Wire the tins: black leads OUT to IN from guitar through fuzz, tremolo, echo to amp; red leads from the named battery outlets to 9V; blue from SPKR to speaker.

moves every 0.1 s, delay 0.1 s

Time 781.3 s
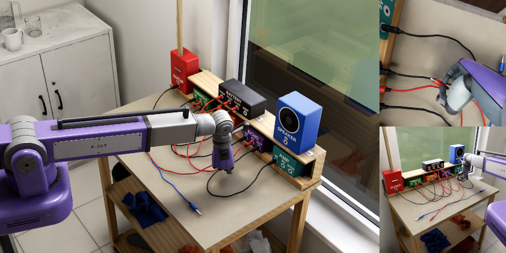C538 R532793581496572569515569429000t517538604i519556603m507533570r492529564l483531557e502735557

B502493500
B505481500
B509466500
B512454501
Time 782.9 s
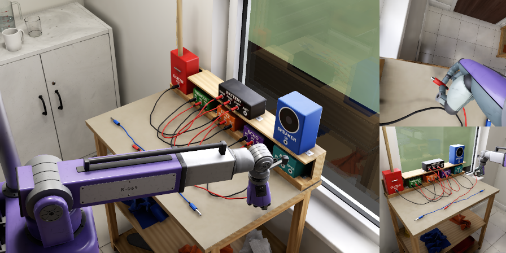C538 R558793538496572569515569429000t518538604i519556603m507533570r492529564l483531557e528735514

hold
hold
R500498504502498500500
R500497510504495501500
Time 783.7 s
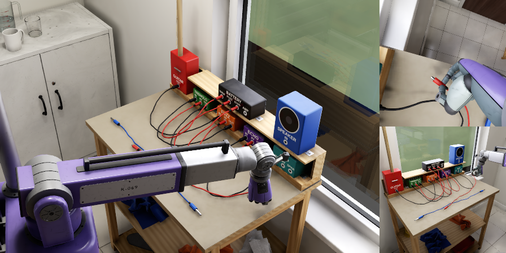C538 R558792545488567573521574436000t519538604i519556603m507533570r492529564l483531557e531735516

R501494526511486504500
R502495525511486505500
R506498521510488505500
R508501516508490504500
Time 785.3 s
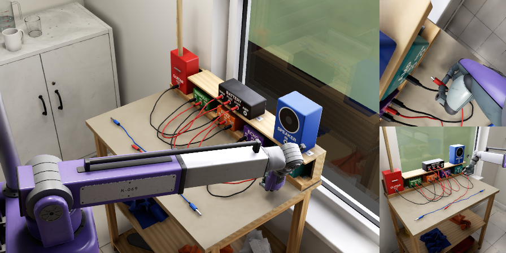C538 R565792564454543577526590465000t519538604i519556603m507533570r492529564l483531557e553742524

R515500509501497502500
R513500508501498501500
R510500507501498501500
R507499505
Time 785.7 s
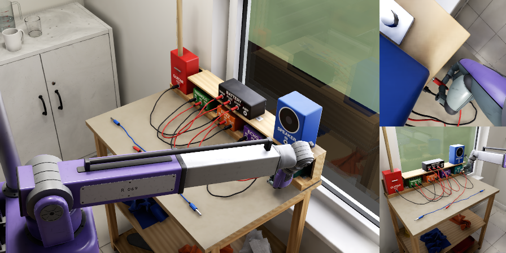C538 R571793568450541576525591467000t519538604i519557603m507533570r492529564l483531557e562743528

R505498503
R504498502
R504499502500501500500
R505499503500502500500
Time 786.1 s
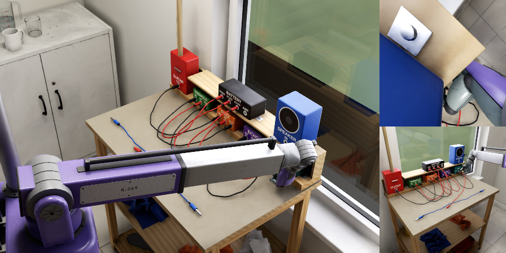C538 R573793570449541575525591468000t519538604i519557603m507533570r492529564l483531557e565743530

R505499503499504501500
R505498503498504502500
R505498504498504503500
R506498504
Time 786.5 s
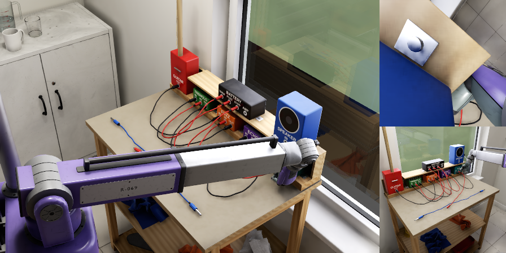C538 R575793571451541577521591465000t517538604i519557603m507533570r492529564l483531557e567743531

R506499504499501501500
R506499503
R506499504
hold
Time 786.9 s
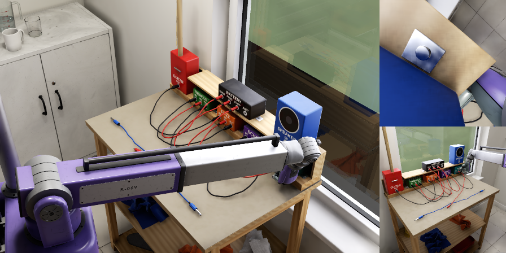C538 R576793572452542577519591463000t516539604i519557604m507533570r492529564l483531557e569743532

Rt506523481i506478481
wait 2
R504499502t503513491i503488491
R503499502t501500500i500501500r499500500l499500500
R502499501t500499500r500500499l500500499
R500500500r501500500l501500500
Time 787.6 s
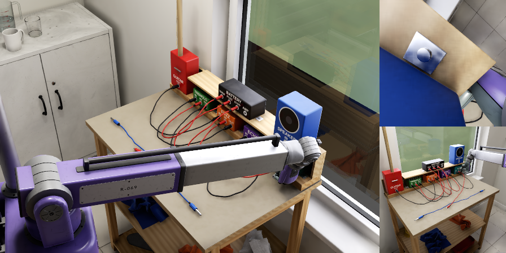C538 R577792572452542578519591463000t514538604i519558604m507533570r492529564l483531557e569743532

R497500499t501499500i500501500r501500500l501500500
R496500497t501498500
R495499495t500494501i499505501m500500501r499500501l500500501
R495498493t501492500i499506501m500502505r499501507l500500505
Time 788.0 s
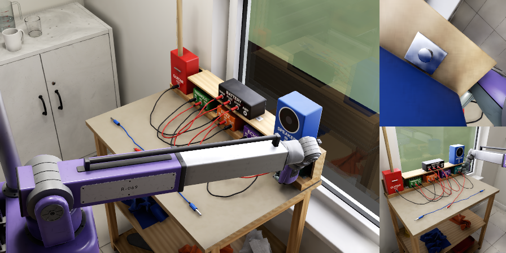C538 R577793572452542577519591463000t515537604i519559604m507533570r493529564l483531556e569743532

R496496490t502494500m500501510r499500506l500499507
R496494488t502499499i500501500m500502512l499501507
R490488486500498500500i500501500m500501507r499501503l500501506
R482482485498496499500t501501500i500499500m500502505r499501503
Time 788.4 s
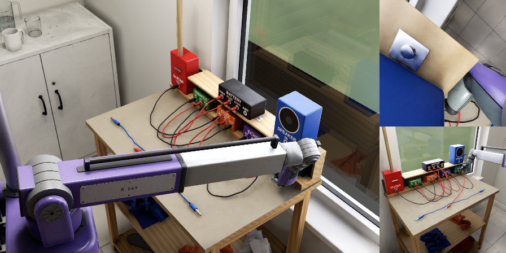C538 R575792568452542577520591463005t517530604i518565605m507534579r492529570l482530562e567742529

R473475480496493498500m500501503r500501503
R467471476495489496500r500501503l500501502
R464467473493485495500m499501503r500501503l500501502
R463467473492483494500r499501503l500501502
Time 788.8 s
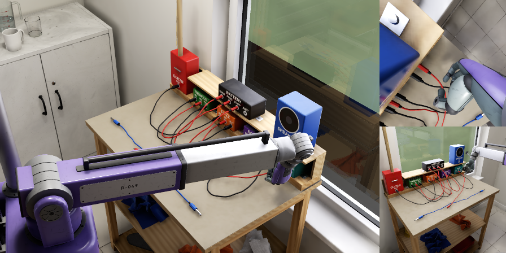C538 R566783561447547571526588461004t517531604i518564605m507535584r492531574l482531566e558733525

R462467475493483493500l500501502
R461469479493482493500l500501502
R460475488493482493500m500500501r500500501
R459481500494482492500
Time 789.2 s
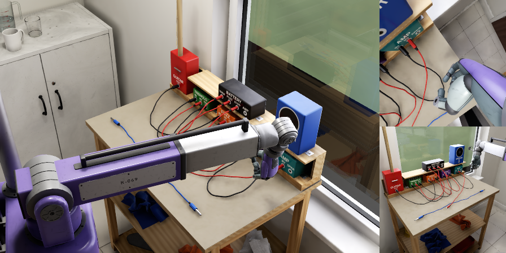C538 R550771550438559551544581460004t518531604i518564605m506536586r491532577l482532568e543718523

R457488514495483492500l500500501
R456494524495483492500
R455497530496483491500
R455498532497482491500
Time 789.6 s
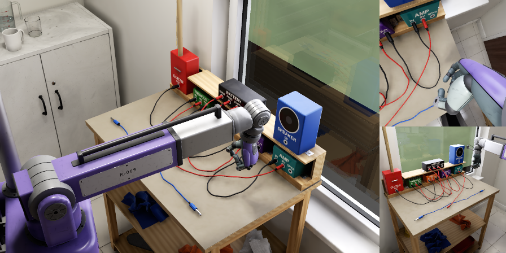C538 R533766553435570531561572467004t518531604i518564605m506536587r491532578l482533569e524712532

R455499533498482491500l501500501
R456499534498483490500
R455499534499483490500
R455498533500483490500l500500501
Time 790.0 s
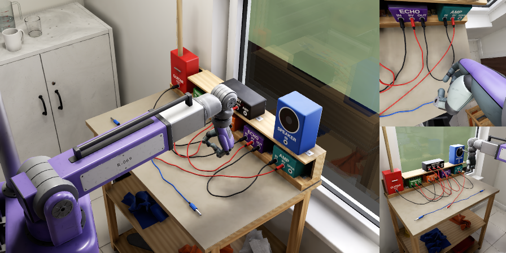C538 R515766566440579512577561482004t518531604i518564605m506536587r491532579l482532570e503711546

R455499533500483490500
R456499532501484491500
R456499532502484491500
R456498532502483491500
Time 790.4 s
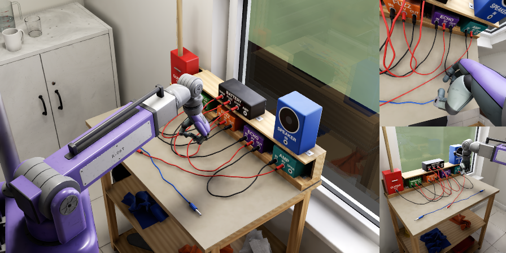C538 R497766580451587498587549501004t518531604i518564605m506536587r491532579l482532570e481711557

R456499533503483490500
R456499533504483491500
R456499533504483491500
R456500533505483491500
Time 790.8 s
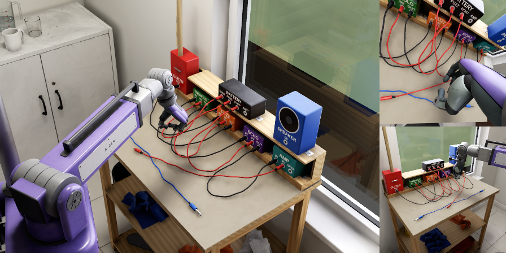C538 R479766593465593490590536524004t518531604i518564605m506536587r491532579l482532570e461711565

R458502531505483492500
R461505529506483493500
R469514524506483493500
R477524517507483493500
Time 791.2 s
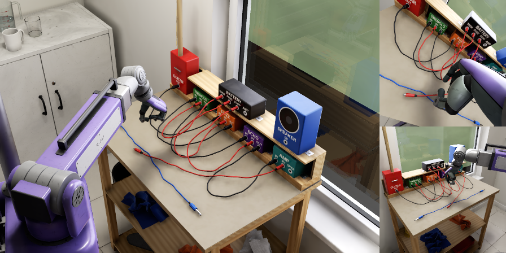C538 R463767606480597489585523548004t518531604i518564605m506536587r491532579l482532570e443714571

R487536509508483493500
R494545504508484493500
R498549501508485494500
R500547499507486496500
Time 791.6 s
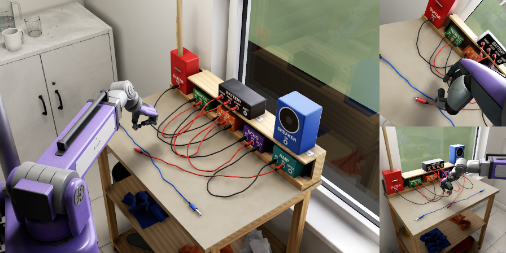C538 R456781612492600495573509568004t518531604i518564605m506536587r491532579l482532570e436727568

R502538498505490497500
R502527498503494498500
R502514498
hold
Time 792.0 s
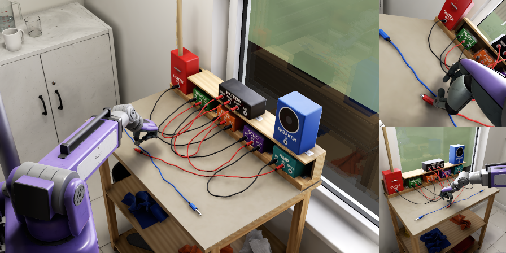C538 R456797612498600501562500579004t518531604i518564605m506536587r491532579l482532570e436741564

hold
hold
hold
hold
B498497500
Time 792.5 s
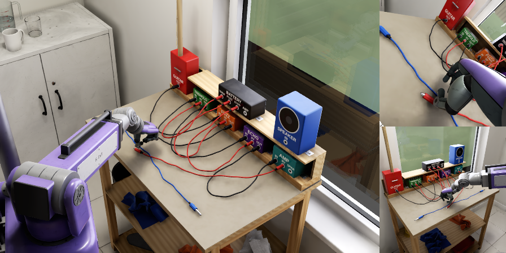C538 R456798612498600502561500579004t518531604i518564605m506536587r491532579l482532570e437742563

B492490500
B486483500
R499498497501500500500 B485482500
hold
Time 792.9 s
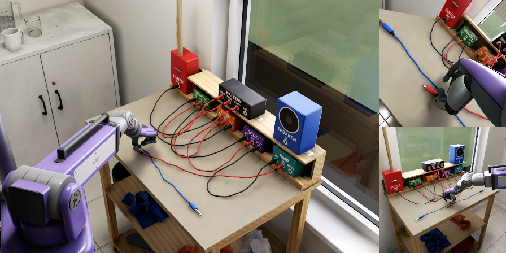C538 R454798606498600502561500579004t518531604i518564605m506536587r491532579l482532570e435742559

R500500501
hold
hold
hold
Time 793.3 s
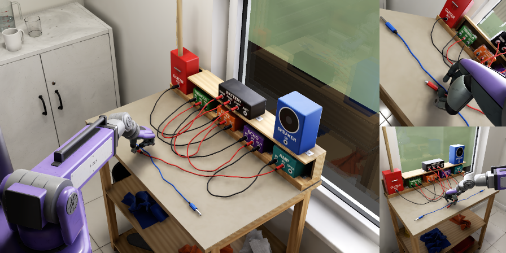C538 R453798605498600502561500579004t518531604i518564605m506536587r491532579l482532570e433742556

hold
hold
hold
R499502501500501500500
R497506503500502500500
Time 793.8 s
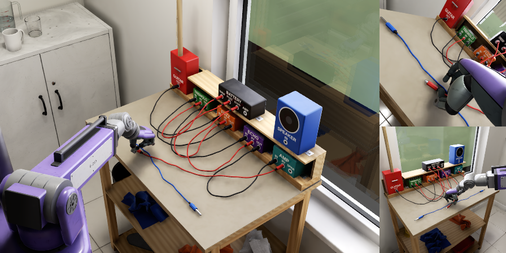C538 R453798605498600502561500579004t518531604i518564605m506536587r491532579l482532570e434742556

R495509504
R495511503
R497512502
R498512501
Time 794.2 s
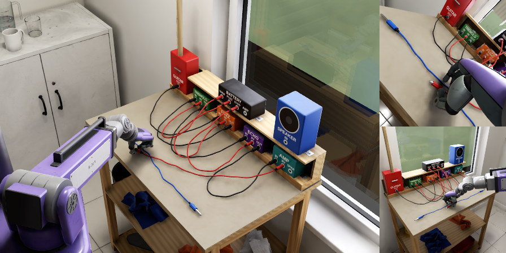C538 R451802607498600502563500578004t518531604i518564605m506536587r491532579l482532570e432745558

R499509500
R500507499
R500504499
Ri500501501
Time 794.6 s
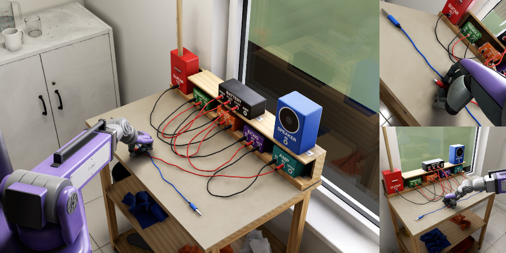C538 R451806607498600503563499578004t518531604i518564604m506536587r491532579l482532570e432748558

hold
Rt500504500i500498501
Rt500505500i500496501
Ri500496500
Rt500503500i500501501
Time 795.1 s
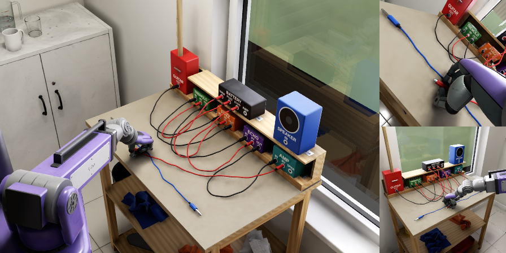C538 R451806607498600503563499578001t518533604i518564604m506536587r491532579l482532570e432749558

hold
hold
Rt500502500
hold
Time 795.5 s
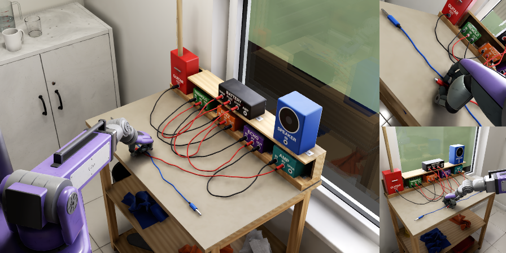C538 R451806607498600503563499578000t518536604i518564604m506536587r491532579l482532570e432749558

Rt500502500
Rt500502500
hold
hold
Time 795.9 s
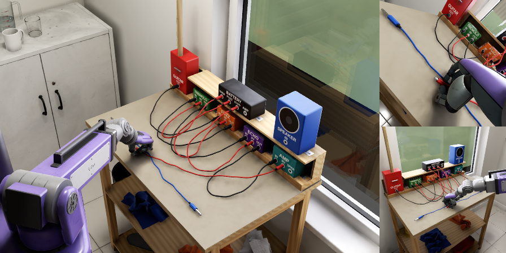C538 R451806607498600503563499578000t518538604i518564604m506536587r491532579l482532570e431749558

hold
Rt500501499
hold
Rt500499498i500499500m500500499r500500499l501500500
Rt500501498i500496499m500498496r500499496l501499497
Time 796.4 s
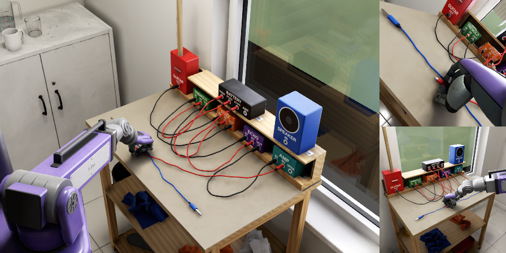C538 R451806607498600503563499578000t518539604i518564604m506536587r491532579l482532570e431749558

Rl502499496
Rm500498496r500499496
Rm501498496r500499496l501499496
Rm501498496r500499496l501499496
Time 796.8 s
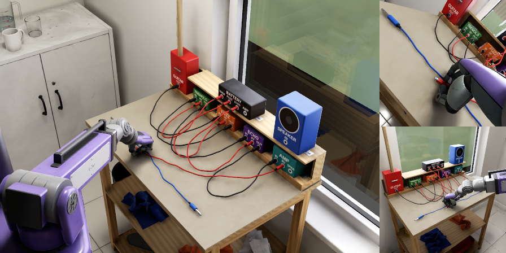C538 R451806607498600503563499578000t518539603i518563603m506534583r491531576l483531567e432749558

Rm500499496r500499496
Rm500499496r500499496l501500497
Rm500499496r500499496
Rm500499496r500499496l501500498
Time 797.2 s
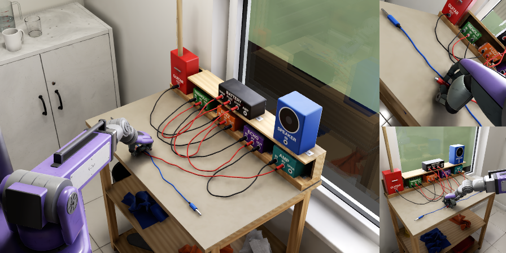C538 R451806607498600503563499578000t517539603i518563603m507532578r491529571l483530562e432749558

Rm500500497r500499496l500501498
Rr500500496
Rt501503498i501495498m500501499l500501500
R500500498t502511493i503487494m500501501r500501499l501500502
R500498498t503519487i504480488m500501500r500501499
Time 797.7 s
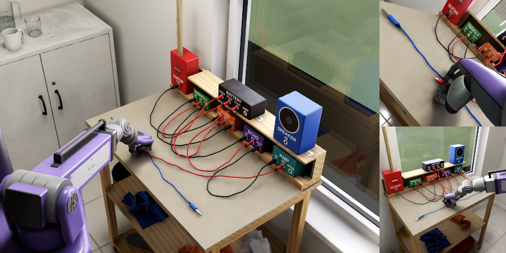C538 R451806607498600503563499578000t518540602i519563603m507532574r492529567l483531559e432749558

R500494499t503521485i504479486m500500499r500500497l501500500
R501490499t503522484i503480485m500500497l500500499
R504483496500502500500m500500497r500500496l500500498
R508477493500505501500t504523482i504481486m500500497r500500496
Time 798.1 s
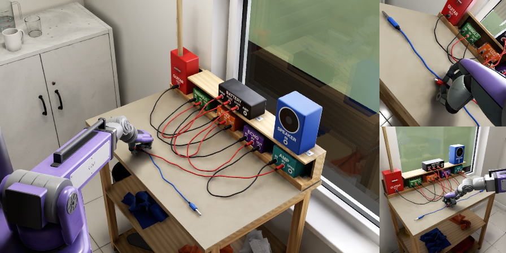C538 R451803607498600502563500578000t517540603i519559602m507533572r492529566l483531558e432747558

R513472492499510501500
R518470491499515501500
R521469491499518501500
R522470492499519501500
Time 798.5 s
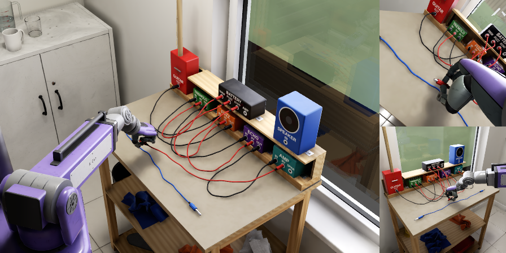C538 R457792604496600502575501567000t516541604i519559602m507533570r492529564l483531557e433738557

R523472492498519501500
R523472492499520501500
R522472492499520501500
R523472492499519501500
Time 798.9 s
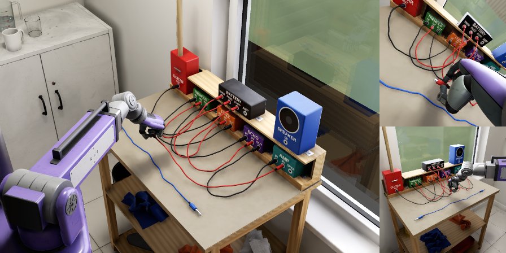C538 R466780601495600502590504544000t516541604i519559602m507533570r492529564l483531557e437728560

R524474492499519501500
R525477491499519501500
R526481491499519501500
R528485490499519501500
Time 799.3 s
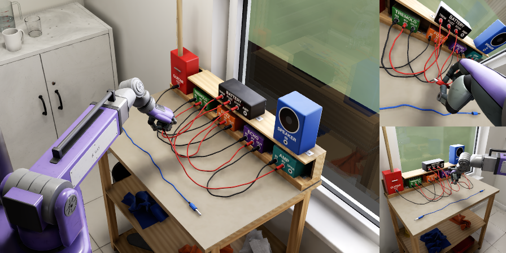C538 R476770598493600502598506518000t516541604i519559602m507533570r492529564l483531557e443720563

R530490490500520501500
R532493489500520501500
R533496489500519502500
R534498488500519502500
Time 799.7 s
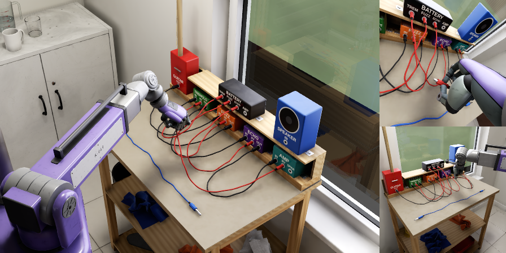C538 R488767594492600504599508490000t516541604i519559602m507533570r492529564l483531557e453715567

R535499488500519501500
R534499488500519501500
R534499488500519501500
R534499488500519501500
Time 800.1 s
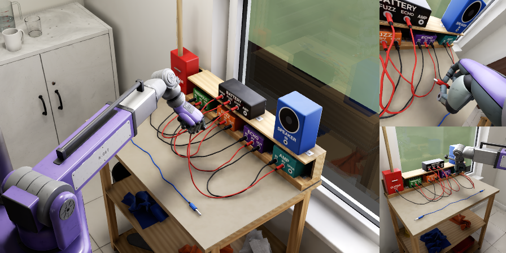C538 R503767590491599507593511464000t516541604i519559602m507533570r492529564l483531557e466715570

R534499489500519501500
R534499489501519501500
R534499488501519501500
R534498488501519501500
